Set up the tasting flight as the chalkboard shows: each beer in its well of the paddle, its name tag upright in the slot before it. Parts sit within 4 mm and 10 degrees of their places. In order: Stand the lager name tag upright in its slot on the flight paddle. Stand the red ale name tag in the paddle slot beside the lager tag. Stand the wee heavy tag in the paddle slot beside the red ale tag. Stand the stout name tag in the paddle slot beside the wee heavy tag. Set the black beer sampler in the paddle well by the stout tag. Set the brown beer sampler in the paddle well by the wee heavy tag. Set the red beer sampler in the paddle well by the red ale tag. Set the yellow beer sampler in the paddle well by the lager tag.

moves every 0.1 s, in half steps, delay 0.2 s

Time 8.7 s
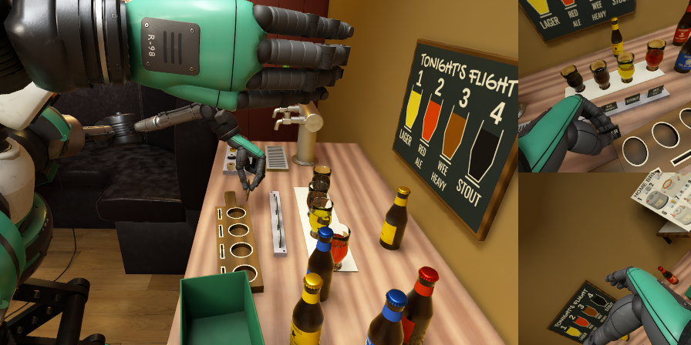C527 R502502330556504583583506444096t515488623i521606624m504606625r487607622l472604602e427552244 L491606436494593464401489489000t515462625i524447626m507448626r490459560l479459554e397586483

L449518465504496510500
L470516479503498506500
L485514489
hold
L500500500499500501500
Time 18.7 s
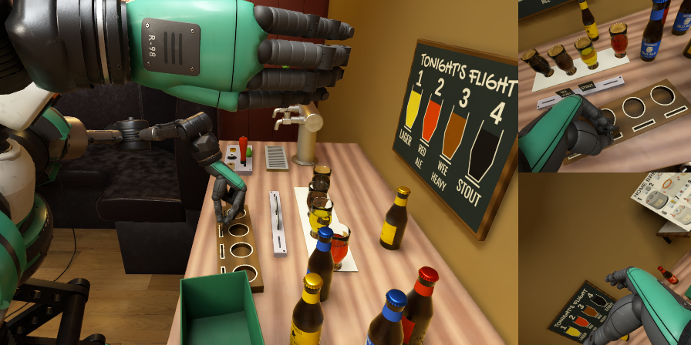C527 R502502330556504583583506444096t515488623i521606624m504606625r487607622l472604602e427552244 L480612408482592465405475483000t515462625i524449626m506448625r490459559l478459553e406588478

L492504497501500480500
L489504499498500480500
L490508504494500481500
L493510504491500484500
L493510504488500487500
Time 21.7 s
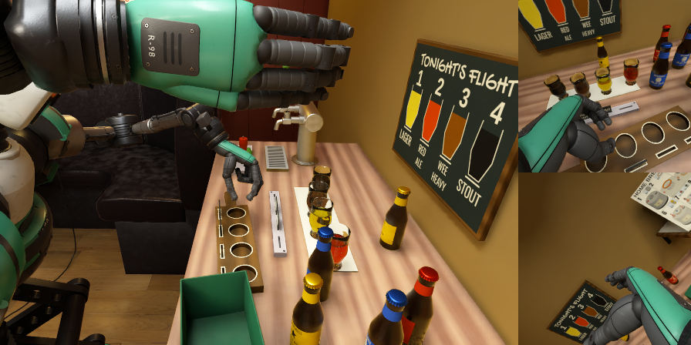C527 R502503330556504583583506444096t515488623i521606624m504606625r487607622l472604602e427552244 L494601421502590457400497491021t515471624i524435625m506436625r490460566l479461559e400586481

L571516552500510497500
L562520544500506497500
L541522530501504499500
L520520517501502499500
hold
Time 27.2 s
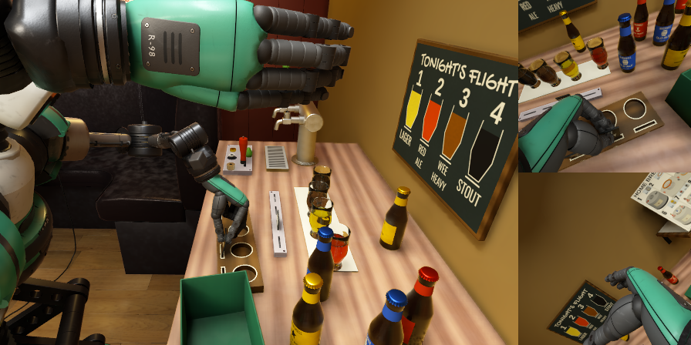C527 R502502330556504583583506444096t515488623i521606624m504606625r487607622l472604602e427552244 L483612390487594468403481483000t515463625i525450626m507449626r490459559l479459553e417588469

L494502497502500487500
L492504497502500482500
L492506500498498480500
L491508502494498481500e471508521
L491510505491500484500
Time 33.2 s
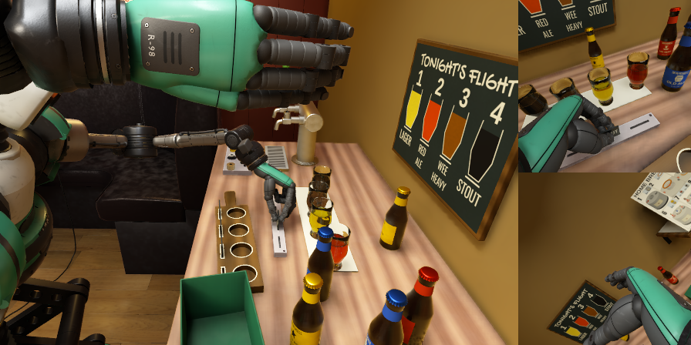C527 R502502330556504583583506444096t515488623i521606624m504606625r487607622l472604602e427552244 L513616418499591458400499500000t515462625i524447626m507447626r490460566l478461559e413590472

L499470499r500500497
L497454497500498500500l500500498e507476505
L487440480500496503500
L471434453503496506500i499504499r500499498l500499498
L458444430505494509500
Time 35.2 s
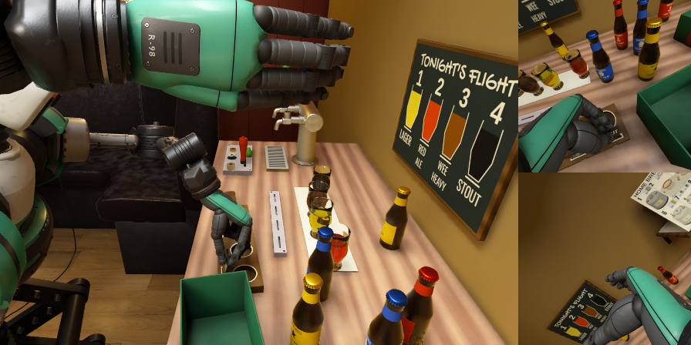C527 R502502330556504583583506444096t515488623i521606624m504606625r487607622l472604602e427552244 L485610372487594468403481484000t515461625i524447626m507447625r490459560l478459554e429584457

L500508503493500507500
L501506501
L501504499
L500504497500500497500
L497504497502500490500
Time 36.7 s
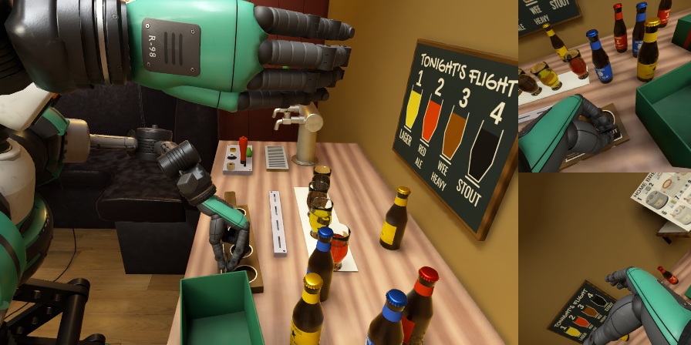C527 R502502330556504583583506444096t515488623i521606624m504606625r487607622l472604602e427552244 L484612372493593465402487484000t516461625i524447626m507447625r490459560l478459554e427587459

L500492500
L499488499
L499490499
hold
hold
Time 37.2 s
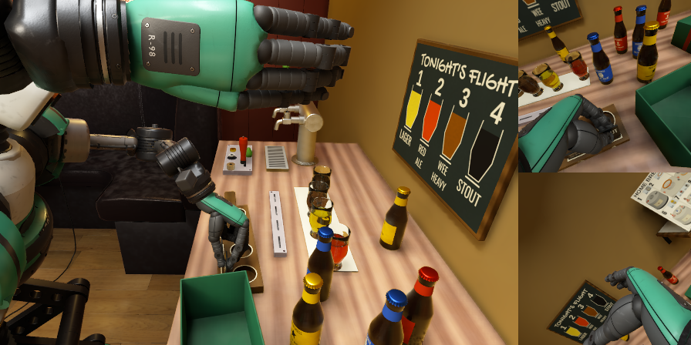C527 R502502330556504583583506444096t515488623i521606624m504606625r487607622l472604602e427552244 L484610371493594465402487484000t516461625i524447626m507447625r490459560l478459554e427586459

hold
L500500500504502502500
L501498499510504505500
L501498499512504508500
L501502499510504505500
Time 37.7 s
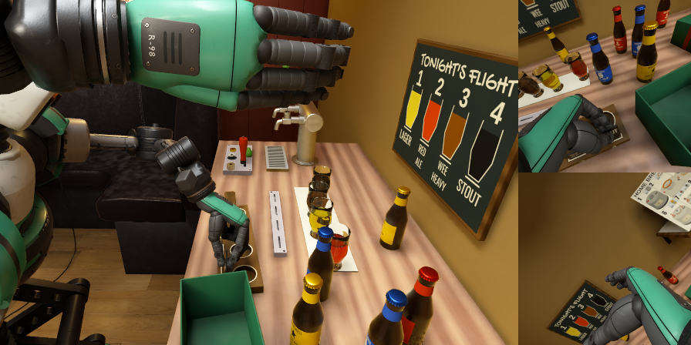C527 R502502330556504583583506444096t515488623i521606624m504606625r487607622l472604602e427552244 L484610372492594467402487485000t516461625i524447626m507447625r490459560l478459554e427586459

L501504501506502503500
L500504500
L500506500
L501506499500500497500
L497504497502500490500
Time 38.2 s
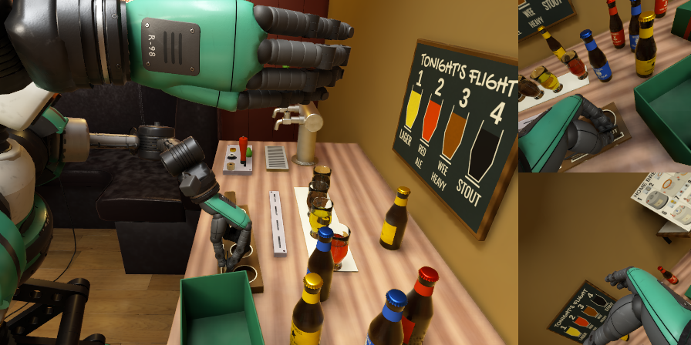C527 R502502330556504583583506444096t515488623i521606624m504606625r487607622l472604602e427552244 L485611372488596473402484486000t516461625i524447626m507447625r490459560l478459554e430584456

L492504497504500483500
L490506498501500480500
L491506502495500480500
L493508504491500484500
L494510505489498485500
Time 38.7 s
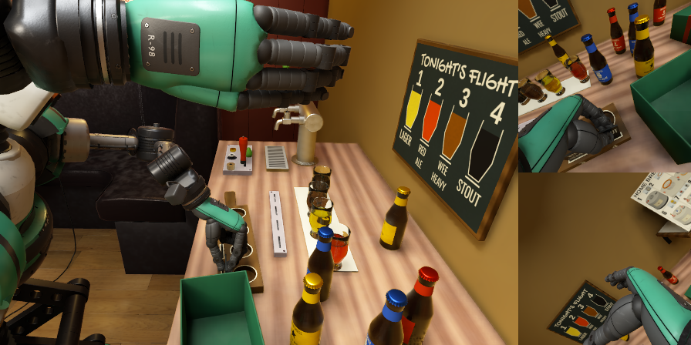C527 R502502330556504583583506444096t515488623i521606624m504606625r487607622l472604602e427552244 L484613371500597474401496486000t516461625i524447626m507447625r490459560l478459554e428585458

L494510505488498487500
L494508505489500491500
hold
L499500501499500499500
hold
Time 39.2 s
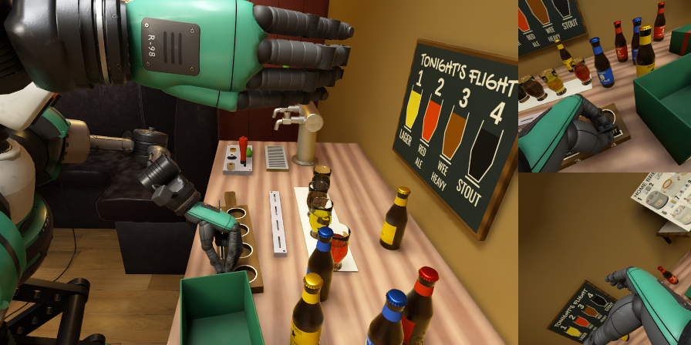C527 R502502330556504583583506444096t515488623i521606624m504606625r487607622l472604602e427552244 L483615372511593465401506485000t516461625i524447626m507447625r490459560l478459554e422590464

hold
Lt500496499i500502500m499502500
Lt500499500i500501500m500501500
Lt500501500i500499500m500499500
Lt500502499i500495500m500498499
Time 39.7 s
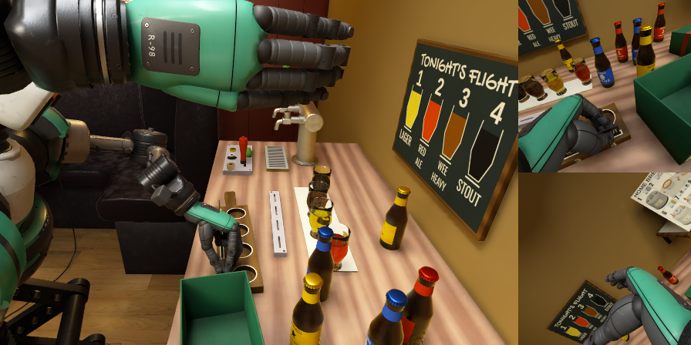C527 R502502330556504583583506444096t515488623i521606624m504606625r487607622l472604602e427552244 L482615372511593465401506485000t515461625i524447627m507447626r490459560l478459554e421590464

Lt500502499i500496500m500497499
Lt500502500i501493501m500496500
Lt500507500i500494498m500492500r500500502l500500502
Lt500507500i500488499m500491500
Li500490499
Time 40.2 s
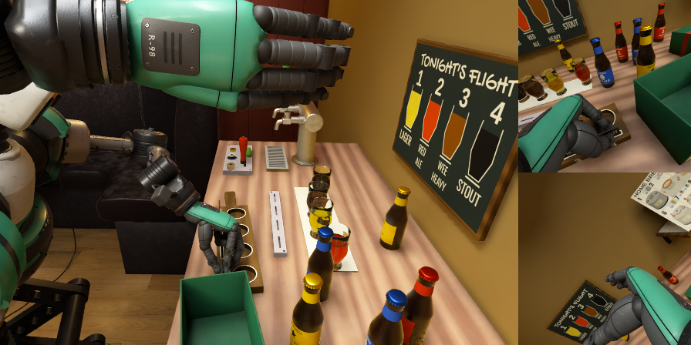C527 R502502330556504583583506444096t515488623i521606624m504606625r487607622l472604602e427552244 L483615372511593465401506485005t515465625i523447627m507443625r490459560l478459554e421590464

Lt500502500i500493500r500500502l500500502
Lr500500502
L500496500t500502500i500498500m499498500r500500502
L500484500t500507500i500492500m499492500r500500502l500500501e506486500
L500466500500498500500t500513500i500487500m500487500r500500502
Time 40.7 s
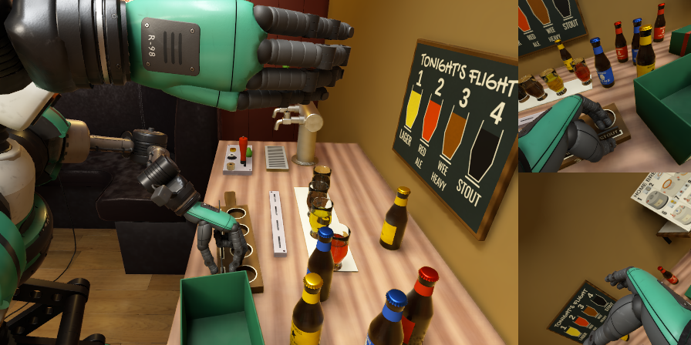C527 R502502330556504583583506444096t515488623i521606624m504606625r487607622l472604602e427552244 L483615372511593465401506485021t515471625i523435626m507435625r490459564l478459557e421590464

L501444504500496500500t500517500i500483500m500484500
L508428515499494499500i500487500m500487500l501501501
L526430538497488500500
L544442560497482500500m500497500e494468517
L553456576497478500500l500501501
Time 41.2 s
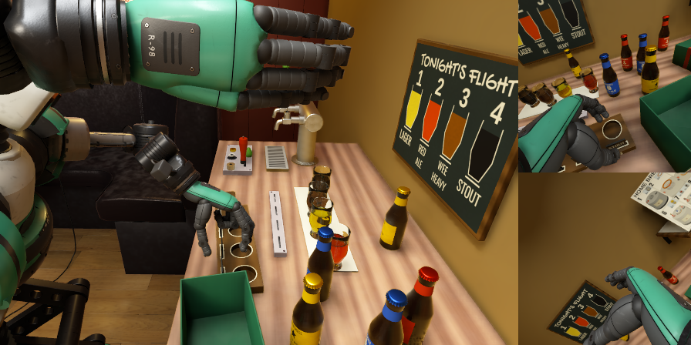C527 R502502330556504583583506444096t515488623i521606624m504606625r487607622l472604602e427552244 L484602375513593465402507481057t515489625i523417626m506417625r490459565l478460558e424585464

L557466581497476500500t500501500
L558476582497474500500
L558480582497474500500
L560486584497472500500e492488510
L560488584496470498500e495486507
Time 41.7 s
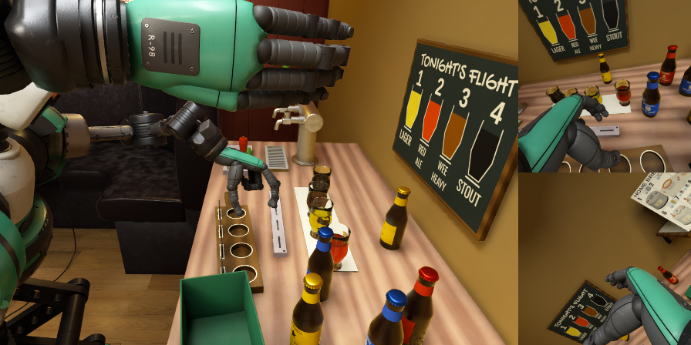C527 R502502330556504583583506444096t515488623i521606624m504606625r487607622l472604602e427552244 L500592396520592466408505460060t515491625i523416626m506416625r490459566l478461560e421580468

L558490582496470498500
L558492582496470498500
L560494584496470498500
L560496584497472500500
L561498582497472500500
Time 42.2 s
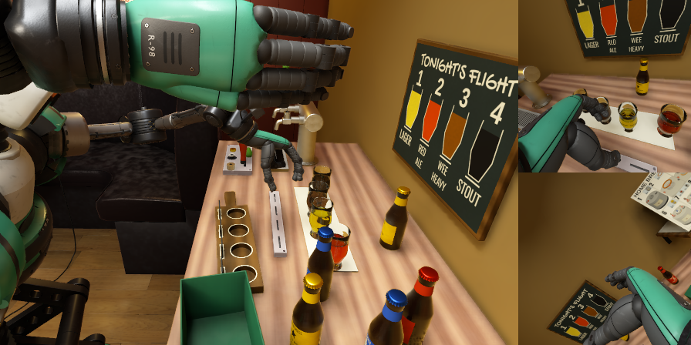C527 R502502330556504583583506444096t515488623i521606624m504606625r487607622l472604602e427552244 L517590418530590469423503437060t515491625i523416626m506416625r490459566l478461560e420577469

L561500582496472498500e518486487
L561502582496474498500e519482483
L560504581497476500500
L556506576499480499500
L549512566499484499500
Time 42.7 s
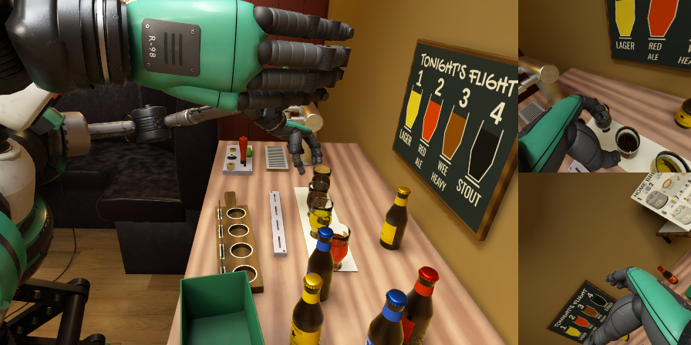C527 R502502330556504583583506444096t515488623i521606624m504606625r487607622l472604602e427552244 L536590444537589474443500418060t515491625i523416626m506416625r490459566l478461560e426573464

L536512548499488499500
L523510528
L509506510501496499500
hold
hold
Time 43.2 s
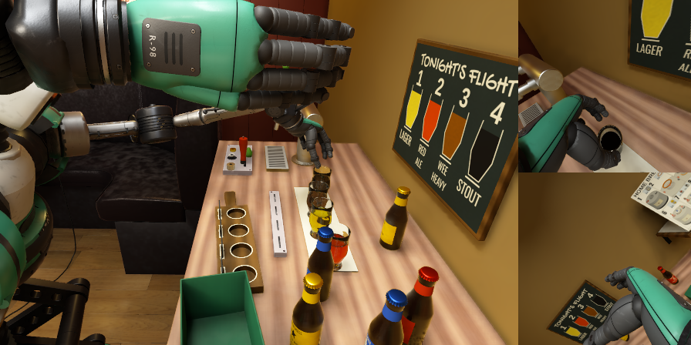C527 R502502330556504583583506444096t515488623i521606624m504606625r487607622l472604602e427552244 L544593455539589476450499413060t515491625i523416626m506416625r490459566l478461560e430572458

hold
L500512503
L501524504500502500500t500498500i500502500m500503500
L500536503t500496500i500504500m500505500
L499542501m500505500
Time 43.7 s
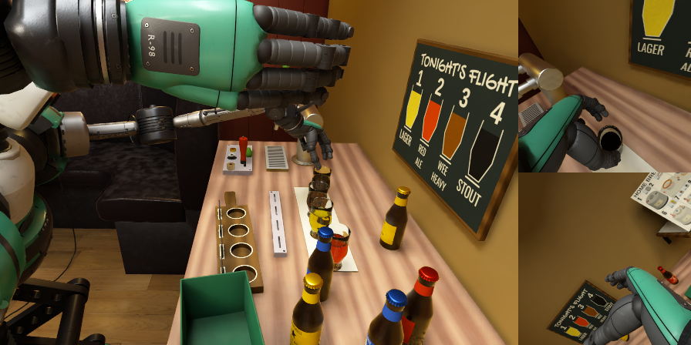C527 R502502330556504583583506444096t515488623i521606624m504606625r487607622l472604602e427552244 L544595455539589477451500413060t515491625i523416626m506416625r490459566l478461560e430572458

L500536500499500499500t500496500i500504500m500505500
L500522500t500496500i500505500m500505500
L500510500t500496500i500505500m500505500
Lt500496500i500506500m500505500
L499500499t500496500i500506500m500505500
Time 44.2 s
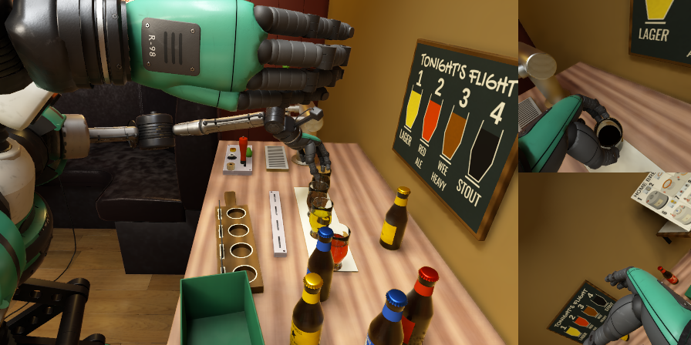C527 R502502330556504583583506444096t515488623i521606624m504606625r487607622l472604602e427552244 L544603456540589476450499413048t515485625i523422626m506424625r490459566l478461560e429577459

Lt500497500i500502500m500501500
Lt500489498i500504499m500503499r500500499l501499498
Lt501482497i499507498m500506498r500500497
L500498500t501480496i499509498m500508497l501499497
L500488500t502480496i499512498m500510497r500500497
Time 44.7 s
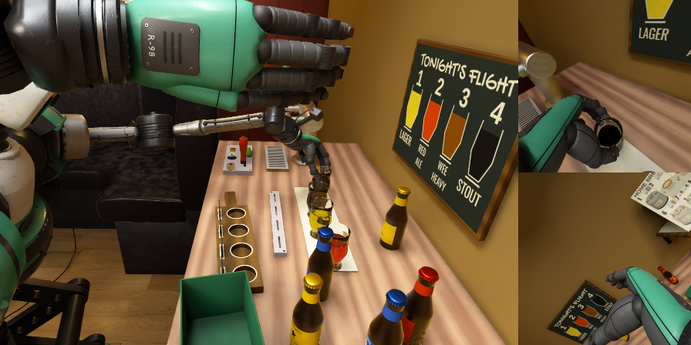C527 R502502330556504583583506444096t515488623i521606624m504606625r487607622l472604602e427552244 L544603456540589476450499413043t515483625i524425626m506426625r490459565l479461559e429577459

L499476499500502500500r500500497l500500498
L496458498501504499500l500500498e498478507
L490442498501506499500i499511498r500500497l500500498
L478428493500508500500
L467422484500512500500r500499497l500499498
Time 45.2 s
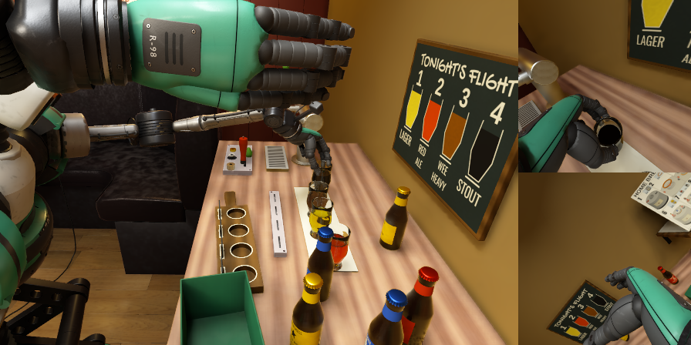C527 R502502330556504583583506444096t515488623i521606624m504606625r487607622l472604602e427552244 L544597455540589476448500414042t515483624i524426626m507427625r490459561l479460555e429575460

L456426470500514500500
L451436458500514500500
L450448445500514500500r500499498l500499498e482486522
L452460433499516501500
L455470424499518501500
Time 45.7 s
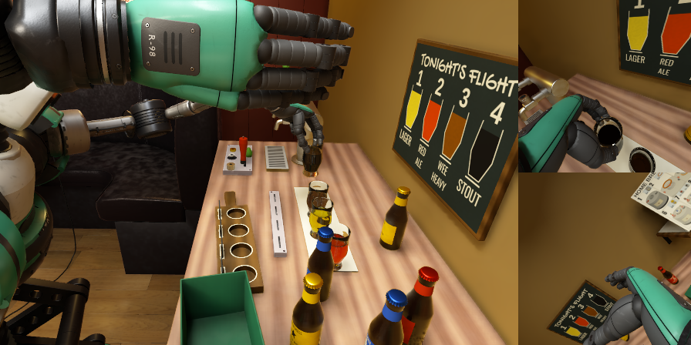C527 R502502330556504583583506444096t515488623i521606624m504606625r487607622l472604602e427552244 L534579448537589472439501421042t515483624i524426626m507427625r490459558l478459553e425570465

L461478419500518500500
L467484416501518501500
L470488414501518501500
L472492412499518501500e509496489
L472496412499518501500
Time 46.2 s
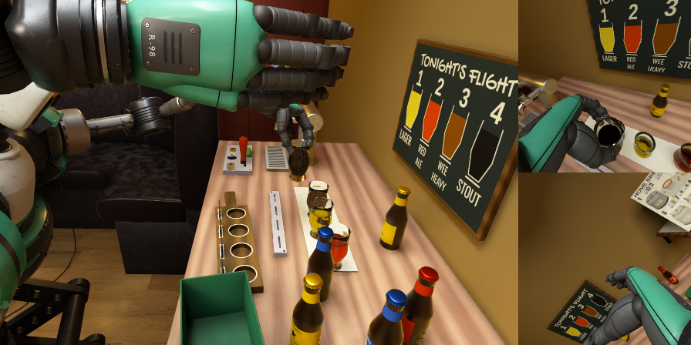C527 R502502330556504583583506444096t515488623i521606624m504606625r487607622l472604602e427552244 L523573427532589467427501431042t515483624i524426626m507427625r490458556l478458551e424569467

L471498415500518500500
L472502412500520500500
L470504414500518500500
L467508416500518500500t503480496r499499499
L464512419500518500500e512504484
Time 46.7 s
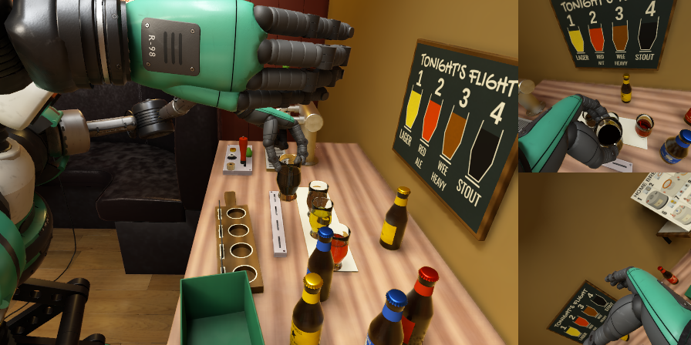C527 R502502330556504583583506444096t515488623i521606624m504606625r487607622l472604602e427552244 L515572402526589462417500445042t515483624i524426626m507427625r490458556l478458551e428569462

L460518420500516500500e511506485
L455526427500516500500e508514488
L451536437500516500500e505522493
L450550451499514501500e496528501
L451560464499512501500
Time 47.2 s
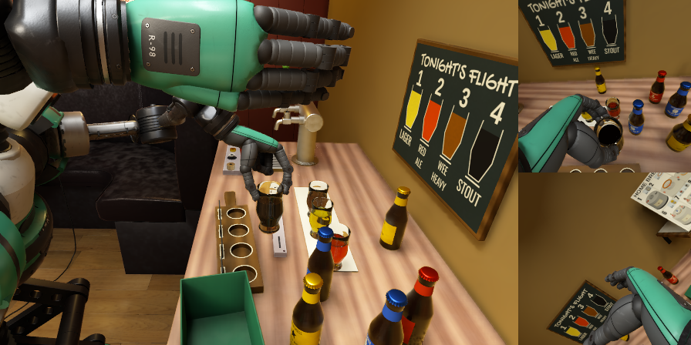C527 R502502330556504583583506444096t515488623i521606624m504606625r487607622l472604602e427552244 L503578381520589459409501458042t516483624i524426626m507427625r490457556l478458551e431571458

L463564477500510500500
L476564489500510500500
L489548497
L496530501500504500500
L497514500
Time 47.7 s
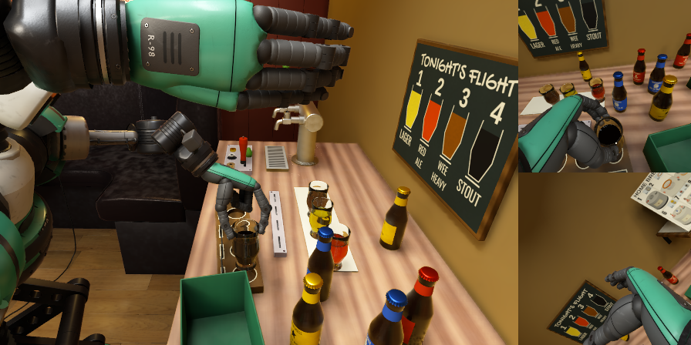C527 R502503330556504583583506444096t515488623i521606624m504606625r487607622l472604602e427552244 L493596374515589457405501468042t516483624i524426626m507427625r490457556l478458551e427582460

hold
hold
hold
hold
hold
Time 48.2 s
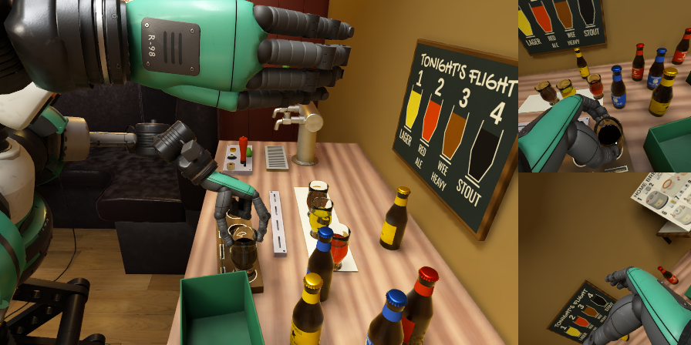C527 R502502330556504583583506444096t515488623i521606624m504606625r487607622l472604602e427552244 L493598374515589457405501469042t516483624i524426626m507427625r490457556l478458551e427583460

L500496500
hold
hold
L499498501
hold
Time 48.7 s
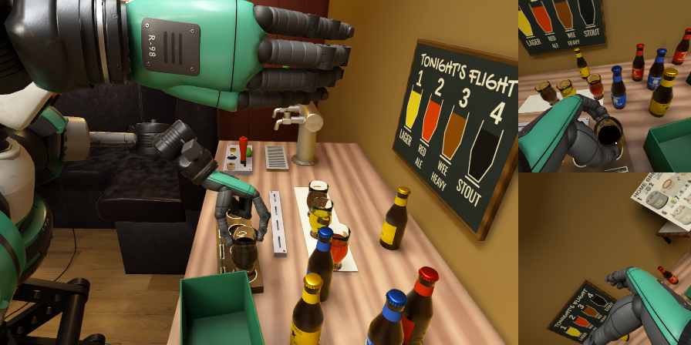C527 R502502330556504583583506444096t515488623i521606624m504606625r487607622l472604602e427552244 L493597374515589457405501469042t516483624i524426626m507427625r490457556l478458551e427583460

hold
L501502501500500503500
L501506501
L500508500500498503500
L500508500
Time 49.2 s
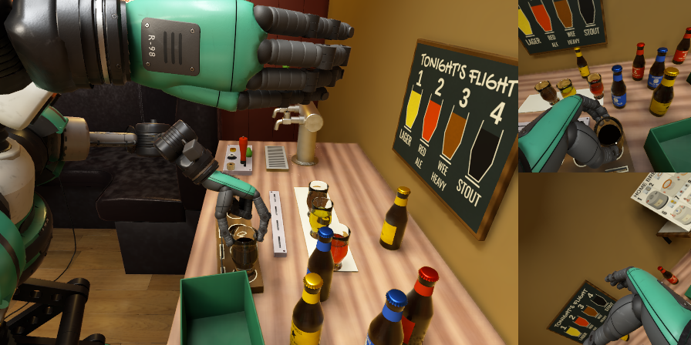C527 R502502330556504583583506444096t515488623i521606624m504606625r487607622l472604602e427552244 L493598374514589457405499469042t516483624i524426626m507427625r490457556l478458551e427583460

L500506500500500500500
L499506501
L499508501
L500508500
L499508499
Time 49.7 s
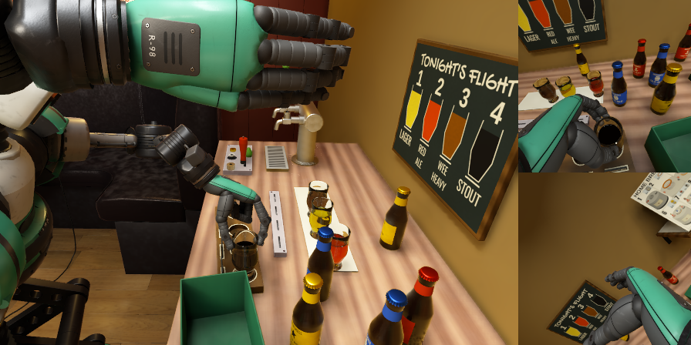C527 R502502330556504583583506444096t515488623i521606624m504606625r487607622l472604602e427552244 L493601374513589457405499469042t516483624i524426626m507427625r490457556l478458551e427584460

L499508499
hold
L499500501
hold
hold
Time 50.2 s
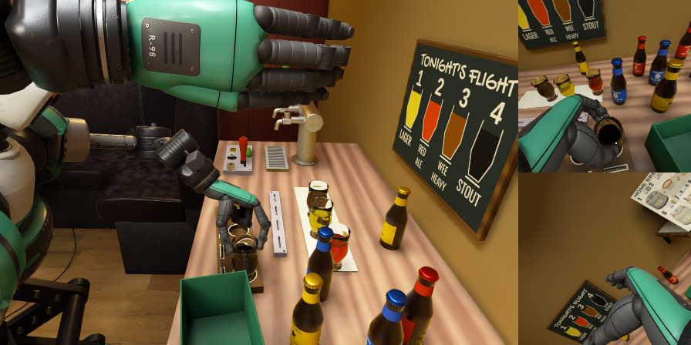C527 R502502330556504583583506444096t515488623i521606624m504606625r487607622l472604602e427552244 L493603374513589457405499469042t516483624i524426626m507427625r490457556l478458551e426586460

L500498500t502485497i498509498m500507498
Lt501495500i499503500m500502500
Lt500501500i500499500m500499500
Lt500501500i501498500
Lt500501500i501498500m500498500
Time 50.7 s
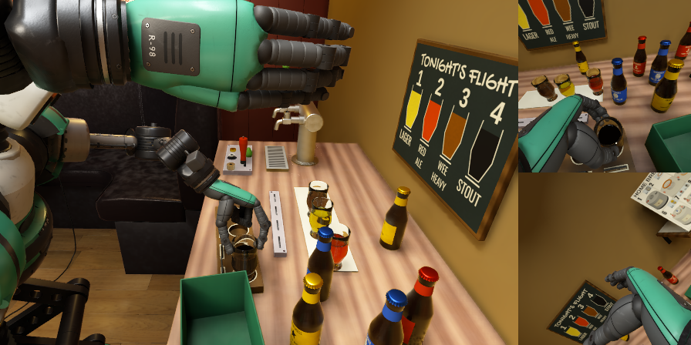C527 R502502330556504583583506444096t515488623i521606624m504606625r487607622l472604602e427552244 L493603374513589457405499469043t516484625i523425626m507426625r490457556l478458551e426586460

Lt500502500i500498500m500497500
Lt500505500i500494500m500494500r500501501l500501501
Lt500507500i500492500m500492500r500501502l500500503
Lt500504500i500494500m500493500r500500505l500501504
Lr500501504l501503504
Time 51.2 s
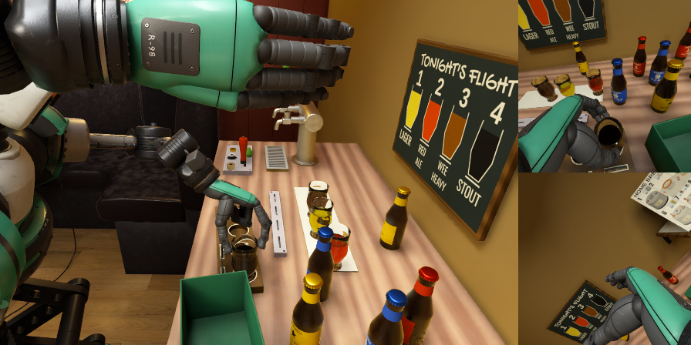C527 R502502330556504583583506444096t515488623i521606624m504606625r487607622l472604602e427552244 L493603374513589457405499469052t516488625i524420626m507421625r490458556l478459551e426586460

L500498500t499500500r500502507l501502505
L500486500r500501505e504486502
L500470500r500501504
L500446503500498500500r500500502l501500502
L507428510500496500500
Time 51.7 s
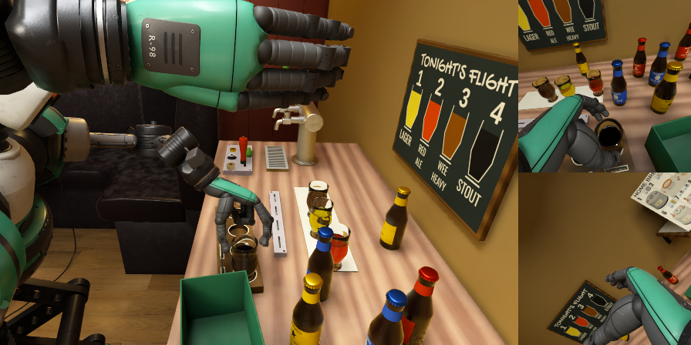C527 R502503330556504583583506444096t515488623i521606624m504606625r487607622l472604602e427552244 L493601374513589457405499469060t515491625i524416626m507416625r490460564l478461558e426584460

L528444540500488500500
L550474570500480500500
L561494585500474500500e489488518
L564498585500470500500e492488512
L563500584500466500500e497492506
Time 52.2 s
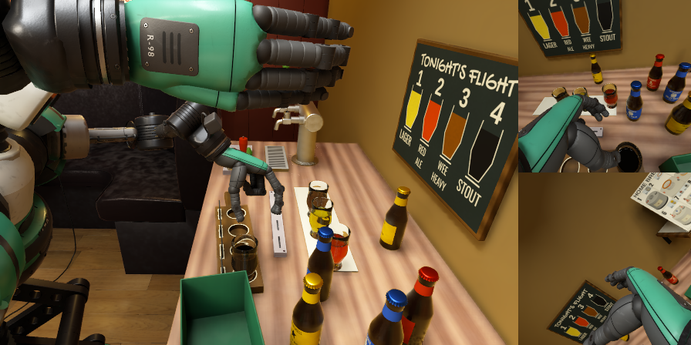C527 R502503330556504583583506444096t515488623i521606624m504606625r487607622l472604602e427552244 L503589387519589459410499456060t515491625i524416626m507416625r490460566l479461560e427578462

L561500582501464499500e501492501
L560504584501464499500e503492497
L563506584501464499500e506492492
L561506582501464499500e510492488
L561510582500466500500e513492485
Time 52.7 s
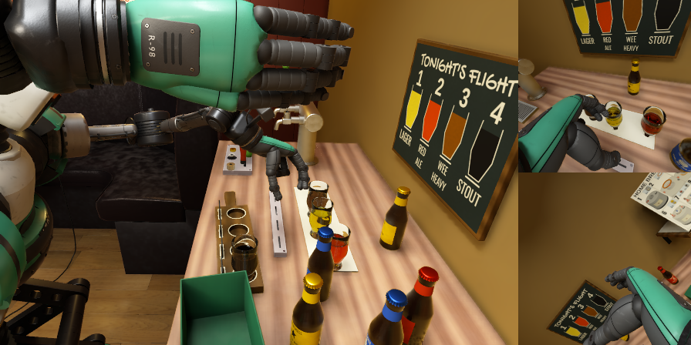C527 R502502330556504583583506444096t515488623i521606624m504606625r487607622l472604602e427552244 L519589408530589466427499432060t515491625i524416626m507416625r490460566l479461560e427576462

L560510578500470500500
L555508572500476497500
L541508554500484497500
L527508535501490499500
L512504516
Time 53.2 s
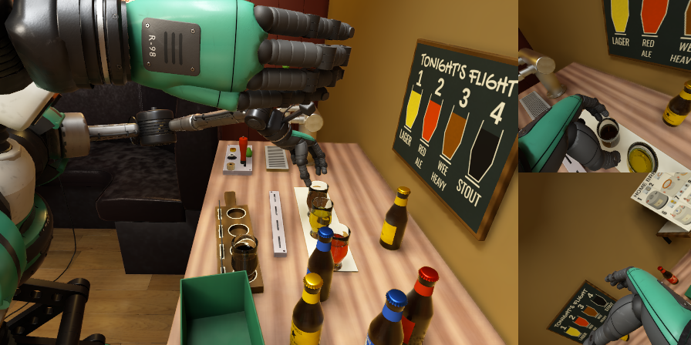C527 R502502330556504583583506444096t515488623i521606624m504606625r487607622l472604602e427552244 L535592429538589476448499415060t515491625i524416626m507416625r490460566l479461560e430574458

hold
hold
hold
hold
hold
